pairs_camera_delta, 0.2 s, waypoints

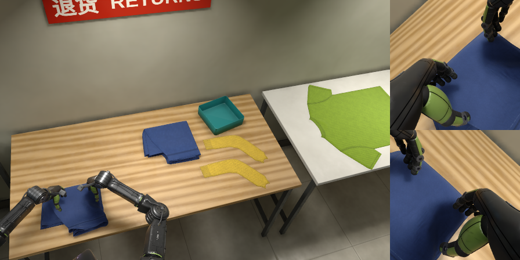R -513 322 1757, -14 78 61, -54 -57 61, 71, tips 15 4 124, 21 90 125, 4 91 125, -13 90 122, -28 92 108. L -659 356 1714, 10 74 67, 6 66 -75, 69, tips 15 -6 125, 21 -89 125, 4 -91 125, -13 -90 121, -28 -92 108. Base. Camera 1673, 8 -64 -77

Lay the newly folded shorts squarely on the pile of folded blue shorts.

R: position x=-9 y=-14 z=+10 rotation rx=+1.5 ry=+0.9 rz=+2.0 grip=-8 thumb thumb_x=+0 thumb_y=+6 thumb_z=+0 index index_x=+0 index_y=-4 index_z=+0 middle middle_x=+0 middle_y=-2 middle_z=+0 ring ring_x=+0 ring_y=-2 ring_z=+0 little little_x=+0 little_y=-1 little_z=+0 | L: position x=-15 y=-12 z=+8 rotation rx=+1.8 ry=-1.7 rz=-1.0 grip=-5 thumb thumb_x=+0 thumb_y=-4 thumb_z=+0 index index_x=+0 index_y=+3 index_z=+0 middle middle_x=+0 middle_y=+1 middle_z=+0 ring ring_x=+0 ring_y=+1 ring_z=+0 little little_x=+0 little_y=+1 little_z=+1 | base forward=+0 left=+0 turn_left=+0.0
